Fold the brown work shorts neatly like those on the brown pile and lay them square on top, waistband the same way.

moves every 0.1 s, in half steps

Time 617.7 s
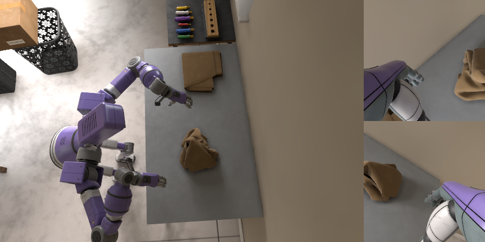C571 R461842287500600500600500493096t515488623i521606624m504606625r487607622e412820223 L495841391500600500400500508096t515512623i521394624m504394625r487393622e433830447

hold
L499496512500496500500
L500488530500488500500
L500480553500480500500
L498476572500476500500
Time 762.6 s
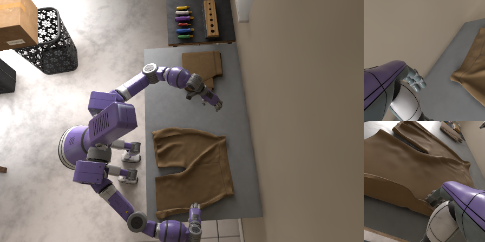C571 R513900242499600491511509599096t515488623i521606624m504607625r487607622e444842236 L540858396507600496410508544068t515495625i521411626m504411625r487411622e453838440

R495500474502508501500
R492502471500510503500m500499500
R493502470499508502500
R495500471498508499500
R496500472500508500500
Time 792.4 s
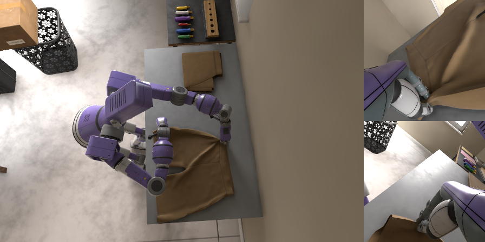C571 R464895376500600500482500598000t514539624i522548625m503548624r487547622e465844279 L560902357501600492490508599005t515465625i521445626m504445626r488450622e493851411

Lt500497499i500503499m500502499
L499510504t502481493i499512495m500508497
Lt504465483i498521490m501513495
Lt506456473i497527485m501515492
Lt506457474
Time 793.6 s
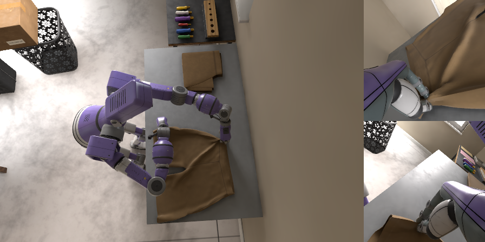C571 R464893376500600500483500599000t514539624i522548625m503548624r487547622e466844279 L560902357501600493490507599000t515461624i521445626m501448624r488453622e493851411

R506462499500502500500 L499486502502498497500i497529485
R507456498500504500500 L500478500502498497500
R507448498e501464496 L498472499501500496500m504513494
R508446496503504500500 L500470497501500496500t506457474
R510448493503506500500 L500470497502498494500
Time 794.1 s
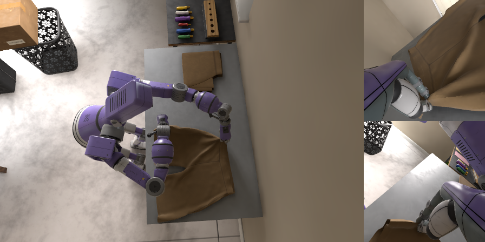C571 R466881375500600501486499599000t514539624i522548625m503548624r487547622e466836278 L560895357505600494489506599000t515462624i521446626m501449625r488453622e493851416

R510452487 L499470494505498494500i497529485m504513493
R509452479503504500500 L498470493505498494500
R509454469504504501500 L499470489505498494500
R508456460504504501500 L500470487506498492500
R507458455502506501500 L499470484506498492500t506456474
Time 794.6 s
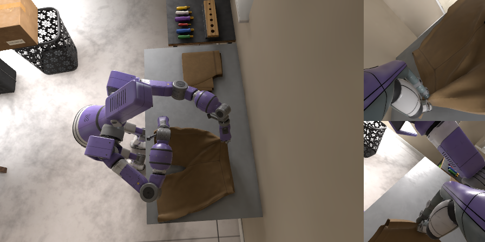C571 R468868367500600504490496599000t514539624i522548625m503548624r487547622e460832271 L560887355512599499488502599000t515462624i521446626m501449625r488453622e493849419

R505462454502504501500e465484463 L498474486506496492500
R504468455502504501500e464490462 L498476486505498494500
R502476461502504501500e469496471 L500482487504498495500
R503482470502502501500e476496479 L499488489502498497500i497530484
R502492484 L499494494
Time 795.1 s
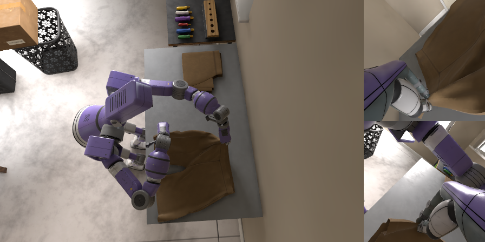C571 R469861358500600505493495600000t514539624i522548625m503548624r487547622e452829262 L560883352516599503485499599000t515461624i521445626m501449625r488453622e494846418

hold
R500500500
hold
hold
L500498500501500498500
hold
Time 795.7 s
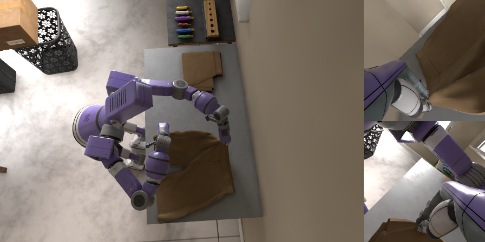C571 R469861357500600505493495600000t514539624i522548625m503548624r487547622e451829262 L560882351517599503485499599000t515461624i521445626m501449625r488453622e494846418

hold
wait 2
B500498500
B501495500
B503490500
B504485500
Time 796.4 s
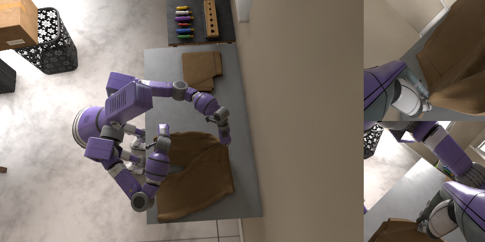C571 R470861354500600505493495600000t514539624i522548625m503548624r487547622e452829260 L560882349517598503485499599000t515461624i521445626m501449625r488453622e494846416

B505481500
B505477500
B506473501
B507470501
B508468500
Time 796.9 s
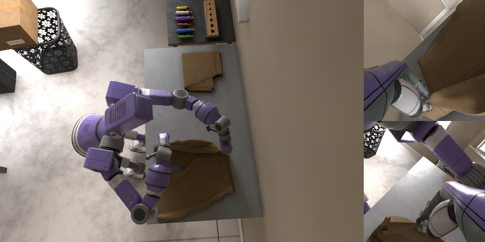C571 R470861340500600505493495600000t514539624i522548625m503548624r487547622e453829247 L561882334517598504485499599000t515461624i521445626m501449625r488453622e495846403

B509466500
B509464501
B510462501
B510462500
B509462500
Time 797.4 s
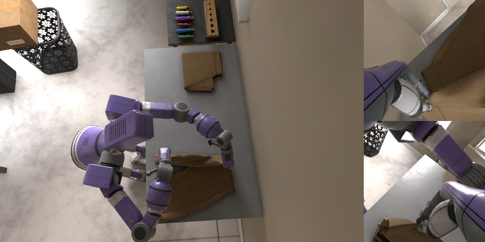C571 R472861321500600505493495600000t514539624i522548625m503548624r487547622e455829226 L563882316517598504485499599000t515461624i521445626m501449625r488453622e497846383

B508464500
B508465501
B509466501
B508469500
B507472500
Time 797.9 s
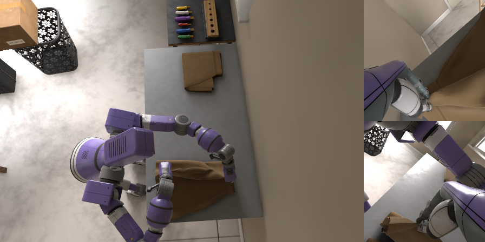C571 R474861301499600505493495600000t514539624i522548625m503548624r487547622e456829207 L565882296517598504485499599000t515461624i521445626m501449625r488453622e498846364

B506476500
B505480500
B504483500
B503488501
B502493501
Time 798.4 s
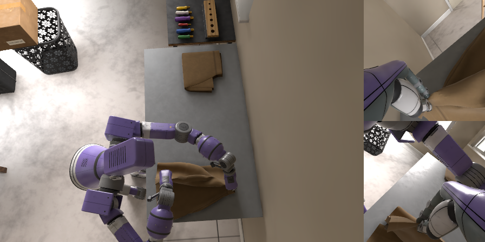C571 R475861292500600505492495600000t514539624i522548625m503548624r487547622e457829197 L565882287517598504485499599000t515461624i521445626m501449625r488453622e499846353

L500500503
hold
hold
hold
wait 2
R501502488503500500500 L501502498
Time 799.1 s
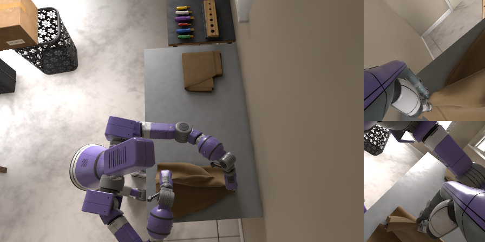C571 R475861291500600505492495600000t514539624i522548625m503548624r487547622e457829196 L565882286517598504485499599000t515461624i521445626m501449625r488453622e499846353

R502506474504500501500 L501504496503500500500
R501510460507502500500 L500506493504500498500
R502512451510502500500 L500508490504500498500
R503516444512502501500 L501510488504500498500
R505520441512500501500 L501512488507500498500
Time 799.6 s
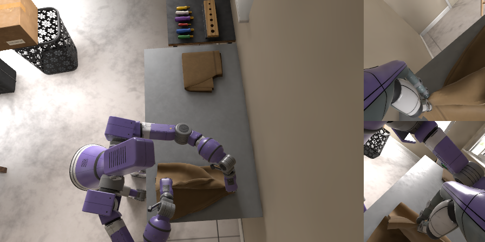C571 R475864281499599513494487599000t514539624i522548625m503548624r487547622e446835188 L566884285518598507485496599000t515461624i521445626m501449625r488453622e499846350

R505522441512500501500 L503512490507500498500
R502524441512502501500 L502512491507500498500
R503526444512502501500 L502512491507498498500
R503528444512502501500e442506480 L500514490505498496500
R504530445512502501500e447502484 L502516491506500499500
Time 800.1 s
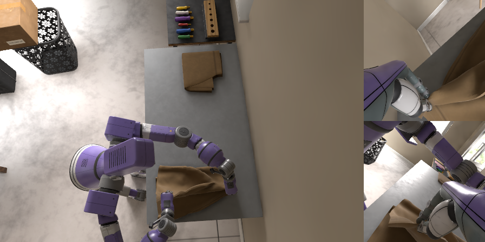C571 R476870266499597524495476597000t514539624i522548625m503548624r487547622e429840181 L566887282520597512484491598000t515461624i521445626m501449625r488453622e499846346

R504532445512502501500 L500516493506500499500
R503536447514500501500 L502514491506500499500
R503538447514500501500i496474485 L500516493506500499500
R503542447514502501500 L502516494506500499500
R502544451514502501500 L502516494507498500500
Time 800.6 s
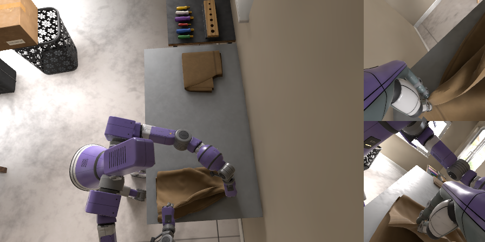C571 R477880252498593537496463593000t514539624i521548625m503548624r487547622e418841179 L567892281521596517484486598000t516461624i521445626m501449625r488453622e498846341

R501546456514502501500 L500518493507498500500
R502548461513500500500 L502518494506498499500
R500548467510500500500 L501518496506500499500
R500544474509500502500 L502514497506500499500
R499538482507500500500 L501512496
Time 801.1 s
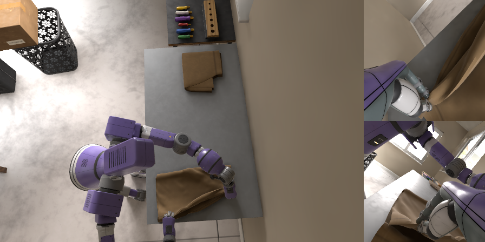C571 R478892243498588547497452588000t514539624i521548625m503548625r487547622e415845179 L567896279520595523483480597000t516461624i521445626m501449625r488453622e497846336

R499530489504500501500 L500508497503500500500
R499516494 L500506500
hold
R500500500500500500500
hold
hold
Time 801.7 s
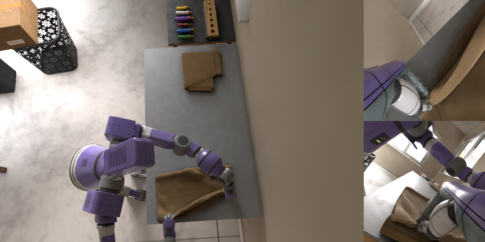C571 R478896241498587550497450587000t514539624i521548625m503548625r487547622e415846179 L567898279520595524483479596000t516461624i521445626m501449625r488453622e497846335

hold
R500504493 L500502500
R500508487498500499500 L500504500
R501508486497500500500 L500506500
R501508486496500499500 L503504500
hold
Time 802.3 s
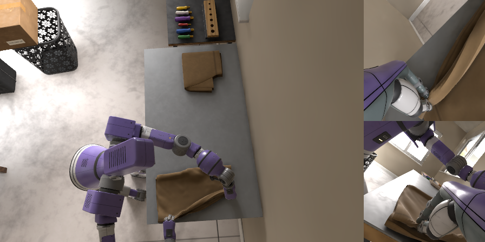C571 R478898238499588548496452588000t514539624i521548625m503548625r487547622e415846179 L567899279520595524483479596000t516461624i521445627m501449625r488453622e497846334

L500500500
R498500499
hold
hold
hold
Rt507538478i497478488m502491494r500502500 Lt505461478i497526487m503510494r499497500
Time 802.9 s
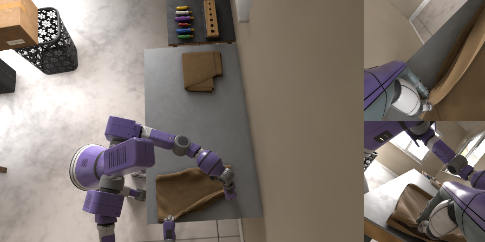C571 R478898238499588547496453588000t514539624i521548625m503548625r487547622e415846179 L567899279520595524483479596000t516461624i521445627m501449625r488453622e497846334

Rt504518491i499496497m501504498r500509501 Lt502483492i499508496m502497499r498486501
Rt502493499i500516501m501515500r499518501 Lt500511500i499486500m501481501r499475501
Rt502483501i500520501m501519501r500518500 Lt499522501i499479499m501476501r499475501
Rt502479502i499521499m502520501r501511499 Lt499527500i499478498m502479499r501486499
Rt500487502i499511500m501510501r501508499 Lt499516500i500488499m502490499r502493499
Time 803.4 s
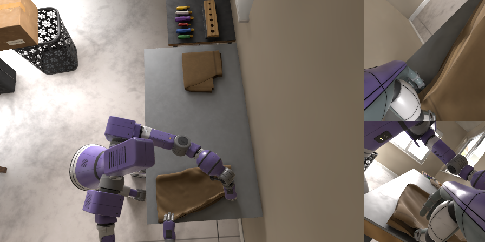C571 R478898238499588547496453588032t515523624i521571625m504571625r487567622e415846179 L567899279520595524483479596044t515482624i521423625m503424625r486425622e497846334

Rt500496500 Lt500505500i500497500
Ri500499500 Lt500499500i500501500
Rt500501500m500499500 Li500502500m500501500
Lt500499500
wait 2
R500490500497502500500t500496500i500505500m500505500r500505500 L500484500497500500500t500502500i500497500m500497500r500497500
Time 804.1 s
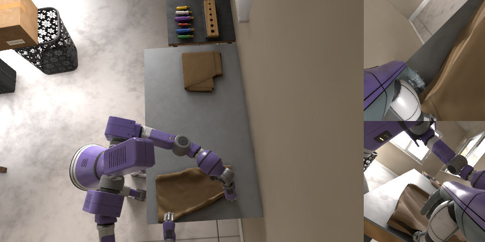C571 R478898238499588547496453588034t515522625i521571625m504571625r487571621e415846179 L567899279520595524483479596045t515483624i521423625m504423625r488423622e497846334

R501480498494502501500t500490500i500510500m500510500r500511500 L499466502496500499500
R500470497493502500500t500485500i500515500m500515500r500515500 L496450502493500500500i500498500
R500462497490502500500t500483500i500517500m500516500r500517500 L493444502490498500500
R501458498487502500500t500482500i500517500m500517500r500516500 L490446503490492500500
R502460501487502500500t500482499i500517500m500517500r500517500 L488454509492484501500
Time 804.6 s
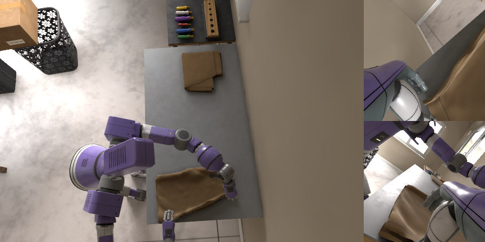C571 R478889237500592539499461592082t515498625i521596625m504595626r487596622e413842178 L565885279520596518479487597049t515485624i521421625m504420625r488420622e499844342

R504468501487504500500t500486498i500512499m500514500r500510500 L485460513493480502500e505490546
R506476502487504500500i500507499r500508500 L481462521492478504500
R508482503486504502500e510490500 L475464529492478504500
R514484505486502502500e513490500 L473466535492478504500
R520486507487502500500 L470468542492476504500
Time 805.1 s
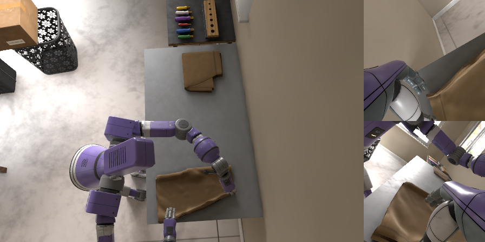C571 R480883238500596527502473596096t515488623i521606624m504606626r487607622e414840178 L559875286515598514460493591049t515485624i521421625m504420625r488420622e499843356

R525488510487502500500 L465472549494476505500
R531488512486502499500 L460474558494478505500
R536488512484504501500 L457474565494478505500
R540490513486504502500 L453478570494478505500
R543492516487502500500 L450480575492478504500
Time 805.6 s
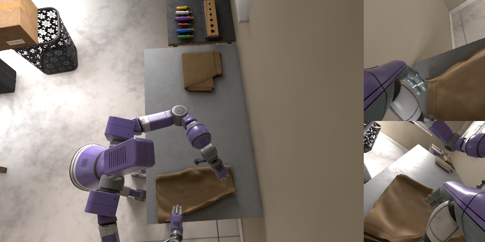C571 R490881240499599514504486599096t515488623i521606624m504606626r487607622e424841180 L547868303509599510441497581049t515485624i521421625m504420625r488420622e495843376

R547494518486502499500 L448484581494478505500
R551494519486502499500 L444486588494478505500
R549496518487502500500 L446492587494480505500e447492588
R548498517487502500500 L448494581494480505500e444490583
R540498513490502500500 L456496567496484505500
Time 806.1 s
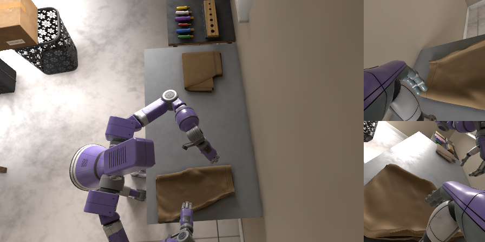C571 R503880245499600502506498600096t515488623i521606624m504606626r487607622e439841185 L533866325505600505426500568050t515485624i521421625m504420625r488420622e482843400

R528498509493502500500 L467498550498490503500
R516500505 L482500529
hold
hold
hold
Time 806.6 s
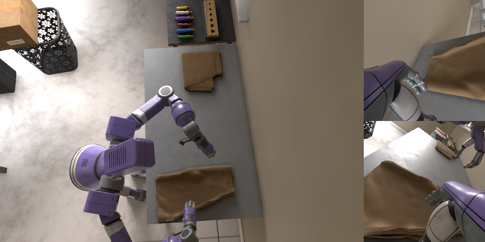C571 R506879245500600500507500600096t515488623i521606624m504606626r487607622e444841187 L529865330504600504425500566050t515485624i521421625m504420625r488420622e476843406

R506504505500498500500
R517508511498494499500e523496513
R529516518496488499500 L500500500
R537522521493484500500
R535528520493482500500
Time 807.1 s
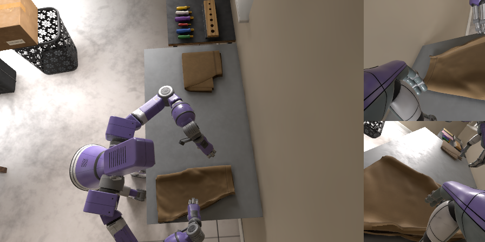C571 R512883249500600496497504600096t515488623i521606624m504606626r487607622e451842192 L529865330503600504425500566050t515485624i521421625m504420625r488420622e476843406

R531532516492482497500
R521534509494486498500
R514538505493486500500
R509544502
R504548501
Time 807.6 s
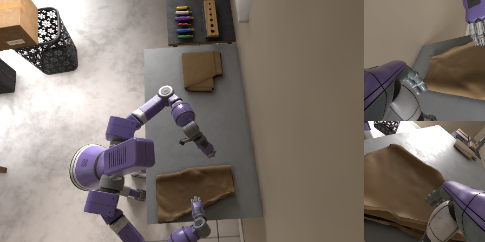C571 R517894251501600491486509599096t515488623i521606624m504606626r487607622e458845198 L529865330503600504425500566050t515485624i521421625m504420625r488420622e476843406

R502540497
R501530498
R501516498
hold
hold
hold
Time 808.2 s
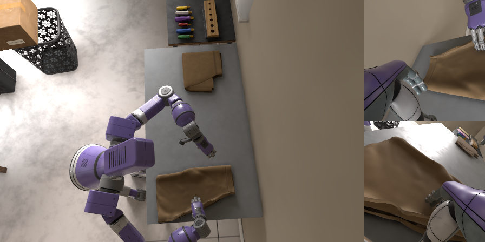C571 R517899250501600492486509599096t515488623i521606624m504606626r487607622e458848199 L529865330503600504425500566050t515485624i521421625m504420625r488420622e476843406

R501500496
R503500487e498492496
R503500480
R504498475
R504498472
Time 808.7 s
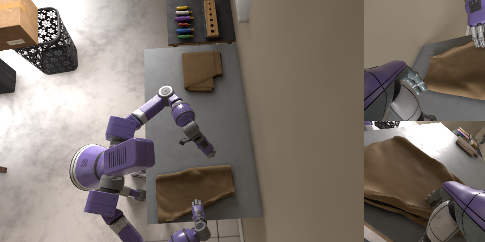C571 R518899247501600492486509599096t515488623i521606624m504606626r487607622e457847198 L529865330503600504425500566050t515485624i521421625m504420625r488420622e476843406

R506500469
R506500466
R506500466
R507500465
R507500465500498500500
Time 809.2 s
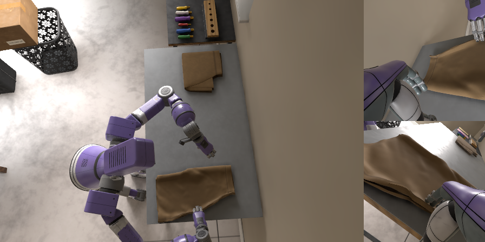C571 R519899237501600492486508599096t515488623i521606624m504607626r487607622e456847197 L529865330503600504425500566050t515485624i521421625m504420625r488420622e476843406

R507498465
R504496468
R503494477
R501490486
R499480492
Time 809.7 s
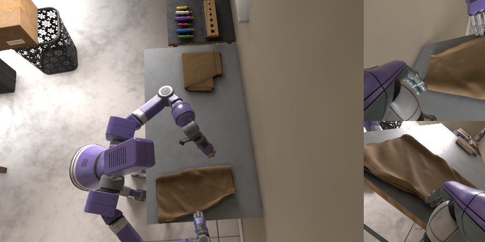C571 R520897230501600492485508599096t515488623i521606624m504607626r487607622e456847196 L529865330503600504425500566050t515485624i521421625m504420625r488420622e476843406

R499472492
R499466494e498478496
R498466496
R498472499
R498478499
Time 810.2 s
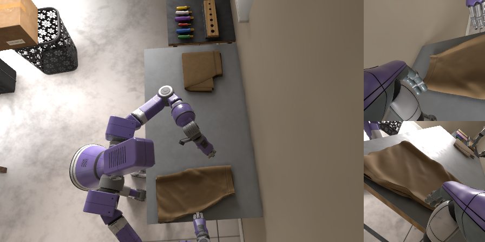C571 R520890229502600492485508599096t515488623i521606624m504607626r487607622e455842195 L529865330503600504425500566050t515485624i521421625m504420625r488420622e476842406

R500486500
hold
hold
hold
R496498505500506500500t500510501i500495501m500494499r500494500 L496500495499496502500t500506500i500495500m500495500r500495500
R495494509502514501500t500516501i500489501m500488499r500489500 L491500488497492500500t500511500i500490500m500490500r500490500
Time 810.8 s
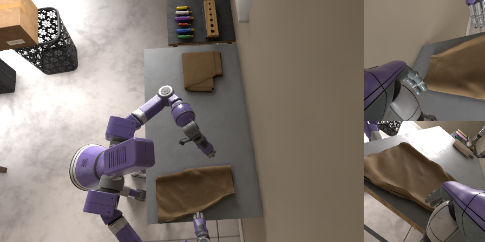C571 R520888230501600492487508599096t515490624i521604625m504605625r487605622e455842195 L529865330503600504424500565052t515486624i521420625m504419625r488419622e476842406

R495492514503520500500t500514501i500488501m500488500r500489500 L486502482497490500500t500509500
R495490516503524500500t500505500i500490500m500494500r500489500 L484502478497488500500
R493490520503526500500t500502500i500495500m500494500r500496500 L482504474497486500500
R493490520504530501500t500505500i500499500m500499500r500496500 L481506473497484500500
R491492521504532501500t500514500i500495500m500496500 L480508474497484500500
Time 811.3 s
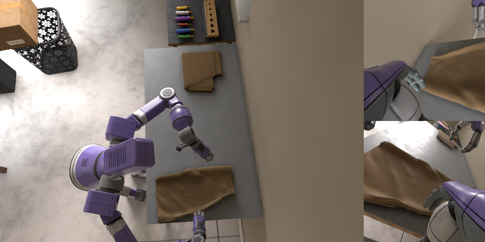C571 R518885234499600494510506599071t515504624i521590625m504592625r487591622e450842191 L525866323502600501417501555069t515495624i521411625m504411625r488410622e479843403

R493494520504532501500t500503500i500498500m500499500 L480508474497484500500
R493494520504530501500t500496500i501500500m500498500 L481510475496482499500
R493494520504530501500i500502500e478490486 L481512475494482501500
R493496520504530501500i500501500 L483514477496484502500
R494496518503532500500t500498500 L483514477497484500500
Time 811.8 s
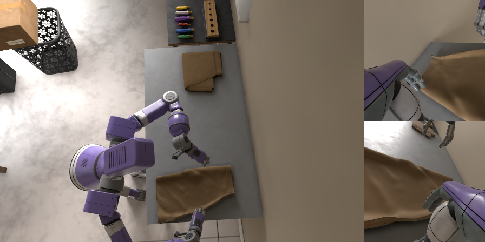C571 R516884240497600498538503592069t515505624i521589625m504590625r487590622e444840187 L520869317502600498409503541069t515495624i521411625m504410625r488410622e482846398

R493498515503532500500 L484516478497484500500
R494498518504530501500 L485516481497484500500
R494500518504530501500 L485518481497484500500
R495500516504530501500 L485520481496484502500
R495500514504532501500 L486522479494484501500
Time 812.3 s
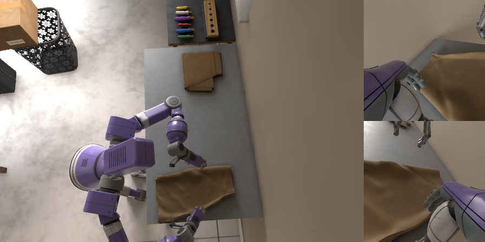C571 R514883245497600502563501577070t515504624i521589625m504590625r487590622e439840185 L515874311502600495404503526069t515495624i521411625m504410625r488410622e486849392

R495500514503532500500 L486522482496484499500
R493502515503532500500 L486522482497484500500
R493502515503532500500 L486522482497484500500
R495504514503530500500 L487524485497484500500
R495506516503530500500e497496498 L487526485496484502500e507514478
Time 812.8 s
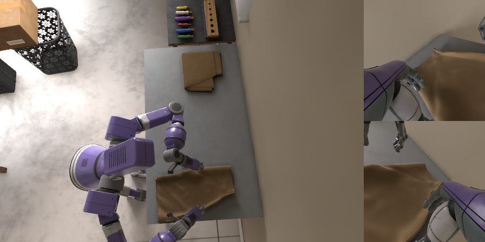C571 R512884248498600506583499555070t515504624i521589625m504590625r487590622e437840184 L512880306503600492401504511069t515495624i521411625m504410625r488410622e488855386

R495510516504532501500e500498500 L488526486496484502500
R495512514503532500500e503504502 L489528484497484500500
R494516511503530500500e505508504 L489532484498488499500
R497516510503530500500e504506501 L490536487
R498518509504532498500 L490544490500498500500
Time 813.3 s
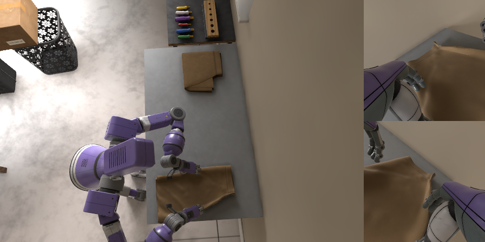C571 R511887252500600509596497529070t515504624i521589625m504590625r487590622e438840184 L509888302504599490400504500069t515495624i521411625m504410625r488410622e489860380

R497522508504530498500 L493548492
R496538505502520501500 L496546495
R500550503 L500540497
R502556501500502500500 L500532500
R500548500 L500524500
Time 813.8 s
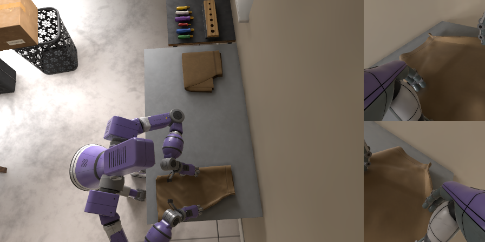C571 R511898253502599511599497514070t515504624i521589625m504590625r487590622e439846185 L508899301504599490400504499069t515495624i521411625m504410625r488410622e487866380

R498530499 L500514500
hold
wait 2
R500504500 L500502500
L500504500
R499506502 L500506500
